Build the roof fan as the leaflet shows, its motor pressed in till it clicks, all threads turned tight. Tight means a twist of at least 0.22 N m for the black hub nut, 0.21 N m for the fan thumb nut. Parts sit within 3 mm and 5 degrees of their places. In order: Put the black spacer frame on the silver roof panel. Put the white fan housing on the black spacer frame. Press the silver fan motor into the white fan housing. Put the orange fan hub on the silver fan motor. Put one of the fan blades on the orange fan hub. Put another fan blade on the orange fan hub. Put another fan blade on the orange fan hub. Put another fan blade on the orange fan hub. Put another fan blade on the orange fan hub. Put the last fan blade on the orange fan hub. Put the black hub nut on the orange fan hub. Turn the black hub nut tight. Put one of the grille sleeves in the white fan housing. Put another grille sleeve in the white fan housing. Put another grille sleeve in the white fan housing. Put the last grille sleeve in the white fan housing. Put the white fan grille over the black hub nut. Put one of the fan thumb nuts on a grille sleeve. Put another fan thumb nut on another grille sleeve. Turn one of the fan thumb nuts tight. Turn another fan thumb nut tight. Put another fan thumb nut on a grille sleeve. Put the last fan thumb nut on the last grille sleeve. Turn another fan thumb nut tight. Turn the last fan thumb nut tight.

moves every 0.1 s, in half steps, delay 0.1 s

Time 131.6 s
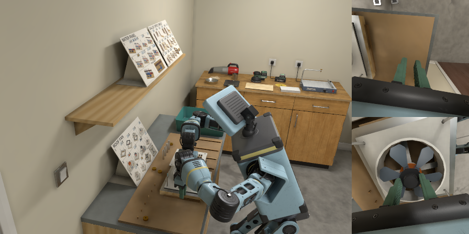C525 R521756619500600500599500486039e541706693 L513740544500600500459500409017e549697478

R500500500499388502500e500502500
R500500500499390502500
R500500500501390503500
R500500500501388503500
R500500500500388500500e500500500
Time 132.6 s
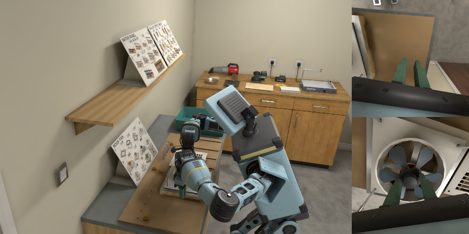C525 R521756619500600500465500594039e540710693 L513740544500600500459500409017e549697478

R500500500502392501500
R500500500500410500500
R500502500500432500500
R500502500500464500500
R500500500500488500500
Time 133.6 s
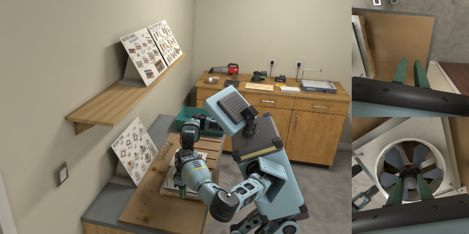C525 R521756619500600500413500549029e540710693 L513740544500600500459500409017e549697478

R500500500500600500500
R500500500500610500500e500496500
R500500500498612499500
R500500500498612499500e502490501
R500500500499612497500
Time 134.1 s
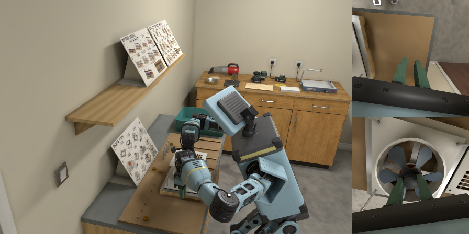C525 R521756619500600500489500599029e540709693 L513740544500600500459500409017e549697478

R500500500499610497500
R500500500500610500500
R500500500500612500500e500492500
R500500500501612498500
R500500500501612498500
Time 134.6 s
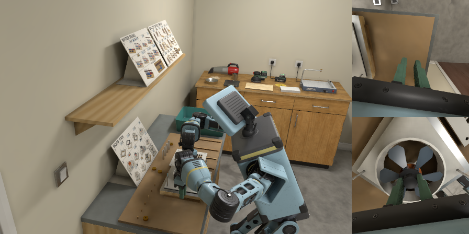C525 R521756619500600500580500560029e541708693 L513740544500600500459500409017e549697478

R500500500499610497500
R500500500499610497500e502490504
R500500500501612498500
R498500499501612498500
R498500499499612497500
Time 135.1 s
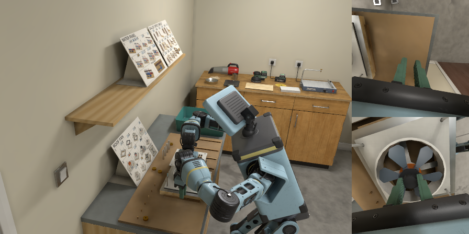C525 R521756619500600500593501463029e541706693 L513740544500600500459500409017e549696478

R498500499498612499500e500494500
R498500499498610499500
R498500499498610499500e502490501
R498500499498612499500
R498500499498612499500
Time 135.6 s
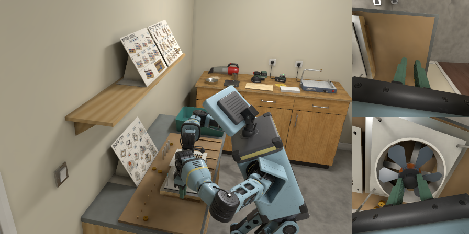C525 R522756619500600501516501401029e541704693 L513740544500600500459500409017e549697478

R497500501498612499500e502490504
R497500501498610499500
R497500501498612499500
R497500501498612499500
R497500501500608500500e502490501
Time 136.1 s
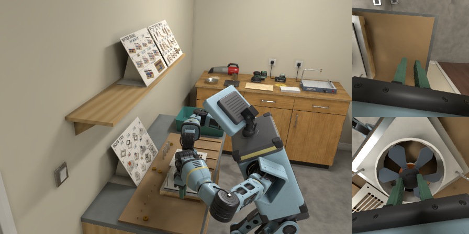C525 R522756619500600500423500436029e541702693 L513740544500600500459500409017e549697478

R497500501500590500500
R497500501500568500500
R497500501500538500500
hold
hold
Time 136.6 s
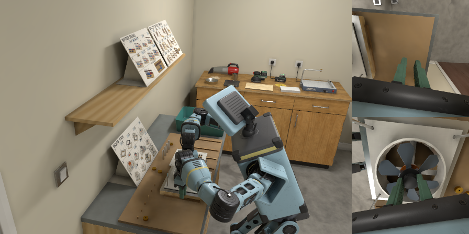C525 R522756619500600500400500493029e541701693 L513740544500600500459500409017e549697478

R497500501500474500510
R497500501500446500509e500500500
R500500500500418500500
R503500499499398502500
R503500499499390502500e498510499
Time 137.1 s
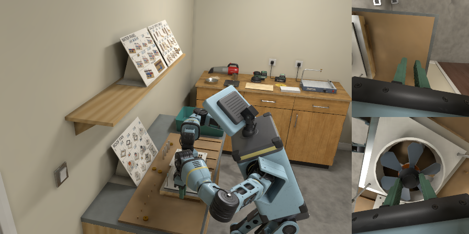C525 R521756619500600500413500450038e541701693 L513740544500600500459500409017e549697478

R499500502502390501500
R500500500502388501500
R500500500500390500500e500502500
R500500500500390500500
R500500500499388502500
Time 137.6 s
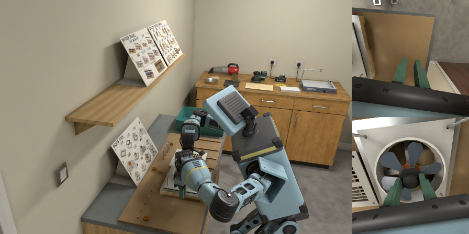C525 R521756619500600500498500400038e541704693 L513740544500600500459500409017e549697478

R500502500499388502500
R500500500501390503500e500502500
R500500500502390501500
R501500498500390500500
R500500500500390500500
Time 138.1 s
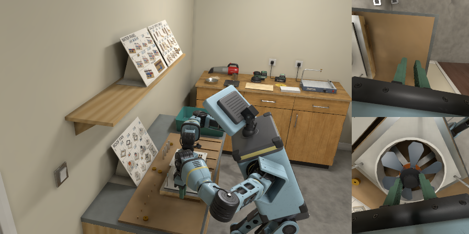C525 R521756619500600500585500447038e541705693 L513740544500600500459500409017e549696478

R499500502501388503500e500502500
R500500500499388502500
R500500500500390500500
R500500500502390501500
R500500500499388502500e498504499
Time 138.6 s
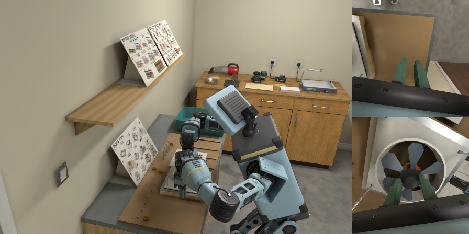C525 R521756619500600500589500546038e541708693 L513740544500600500459500409017e549696478

R500500500499388502500
R502500501499390502500e500500500
R501500498502390501500
R500500500502390501500
R500502500500388500500
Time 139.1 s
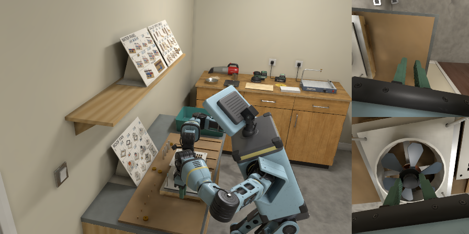C525 R521756619500600501505499600038e540708693 L513740544500600500459500409017e549697478

R500500500499388502500e501502503
R500500500499390502500
R500500500500394500500
R500500500500410500500e500500500
R500500500500432500500
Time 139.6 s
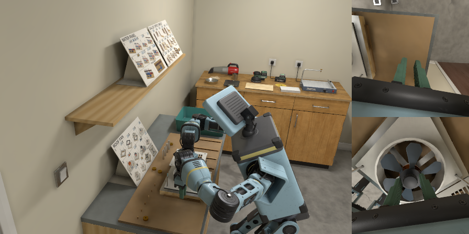C525 R521756619500600500419500558038e540710693 L513740544500600500459500409017e549697478

R499500502500462500500
hold
R500500500
hold
R500500500500504500462
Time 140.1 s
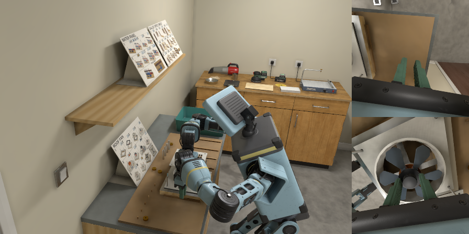C525 R521756619500600500407500538038e540710693 L513740544500600500459500409017e549697478

R500500500500524500500
R500500500500552500500
R500500500500580500500
R500500500500600500500e502494504
R500500500500610500500
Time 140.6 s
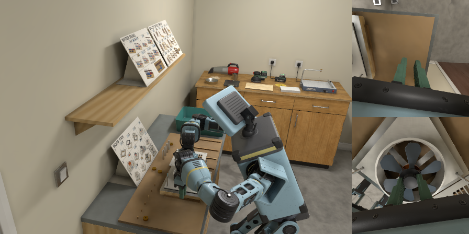C525 R521756619500600500433500574028e540710693 L513740544500600500459500409017e549697478

R500500500501612498500
R500500500499612497500e500494500
R500500500500610500500
R500500500500610500500
R500500500500612500500
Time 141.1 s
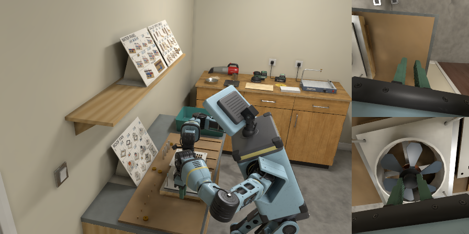C525 R521756619500600500529500596028e541709693 L513740544500600500459500409017e549697478

R500500500501612498500e500492500
R500500500499610497500
R500500500499610497500
R500500500499612497500e500494500
R500500500501612498500
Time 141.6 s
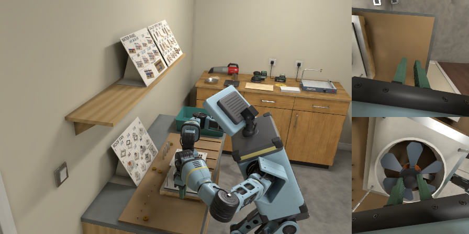C525 R521756619500600500597500524028e541708693 L513740544500600500459500409017e549697478

R500500500501612498500
R500500500499610497500e502492501
R500500500499610497500
R500500500499612497500
R500500500498612499500
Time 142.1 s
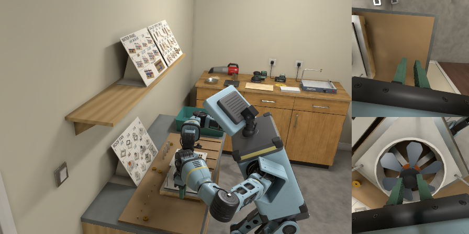C525 R521756619500600501570501429028e541705693 L513740544500600500459500409017e549696478

R498500499498610499500e502488504
R498500499498610499500
R498500499498612499500
R498500499498612499500
R498500499498612499500e502490504
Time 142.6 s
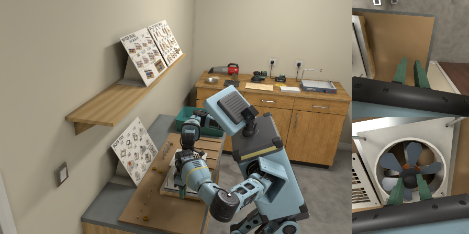C525 R522756619500600501474501403028e541704693 L513740544500600500459500409017e549697478

R498500499498612499500
R498500499498612499500
R497500501500608500500
R497500501500590500500e502490501
R497500501500568500500
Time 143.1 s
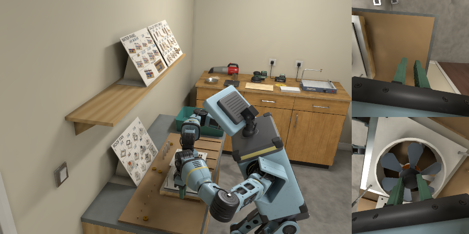C525 R522756619500600500405500470028e541702693 L513740544500600500459500409017e549697478

R497500501500538500500
hold
hold
R500500500500500500500
hold
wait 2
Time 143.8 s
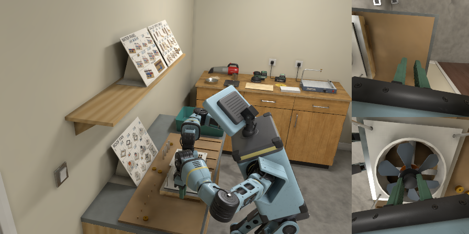C525 R522756619500600500400500494028e541701693 L513740544500600500459500409017e549697478

R499500502500474500510
R497500501500448500500
R498500499500424500500
R500500500500404500500e498508499
R502500501499396502500
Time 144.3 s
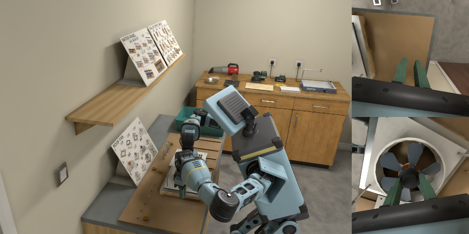C525 R521756619500600500412500452038e541702693 L513740544500600500459500409017e549697478

R502500501499396502500
R500500500500396500500e500502500
R500502500502396501500
R500500500502394501500
R501500498500394500500
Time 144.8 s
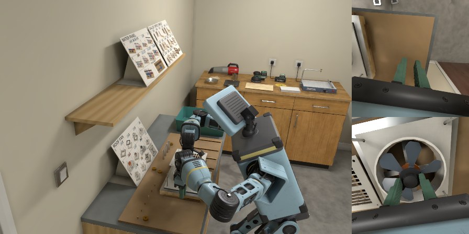C525 R521756619500600500490500401038e541704693 L513740544500600500459500409017e549697478

R500500500499394502500e500504500
R500500500499396502500
R500500500500396500500
R500502500500396500500
R500500500501396503500e500500500
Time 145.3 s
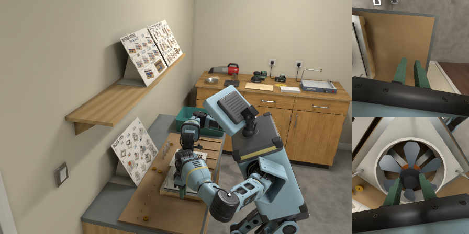C525 R521756619500600500577500436038e541706693 L513740544500600500459500409017e549697478

R500500500501394503500
R500500500500394500500
R500500500500396500500
R500500500499396502500e500502500
R500500500499394502500
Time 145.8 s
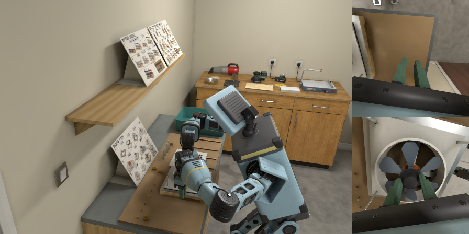C525 R521756619500600500596500528038e541708693 L513740544500600500459500409017e549697478

R500500500502396501500
R500500500502396501500
R500500500499394502500e500500500
R500500500499396502500
R500500500500396500500
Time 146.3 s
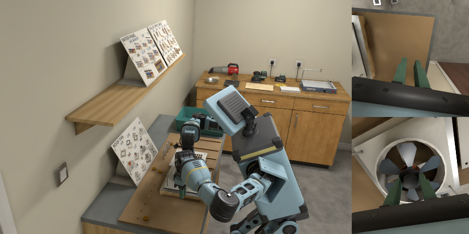C525 R521756619500600500530500595038e541709693 L513740544500600500459500409017e549697478

R500500500500394500500
R500500500499394502500e500500500
R500500500499398502500
R500500500500414500500
R500500500500436500500
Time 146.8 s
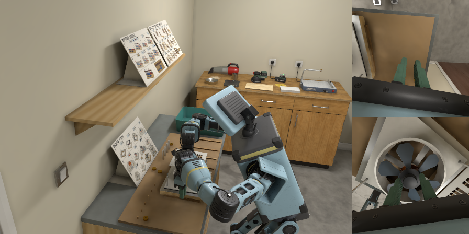C525 R521756619500600500440500580038e540710693 L513740544500600500459500409017e549697478

R500500500500466500500
hold
hold
R500502500500524500462
R500502500500552500500e500494500
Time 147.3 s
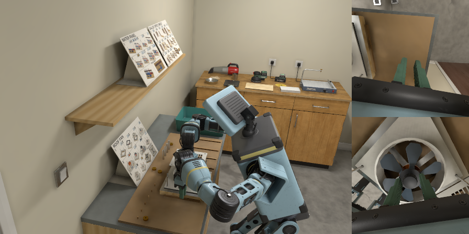C525 R521756619500600500425500566036e540711693 L513740544500600500459500409017e549697478

R499500502500578500500
R499500502500598500500
R500500500501606498500
R500500500501608498500e500494500
R500500500501606498500
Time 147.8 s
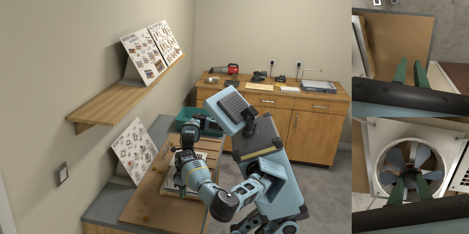C525 R521756619500600500497500600029e540710693 L513740544500600500459500409017e549697478

R500500500501606498500
R500500500501608498500e500494500
R500500500501608498500
R500500500501608498500
R500500500501604498500e502490501
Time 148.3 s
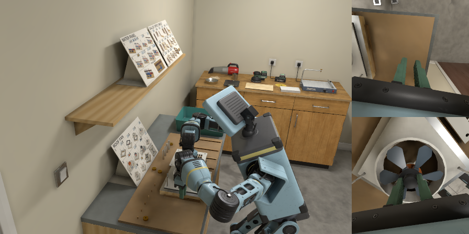C525 R521756619500600500582500557029e540709693 L513740544500600500459500409017e549697478

R500500500501582498500
R500500500499560497500
R500500500499552497500
R500500500499550497500
R500500500501548498500
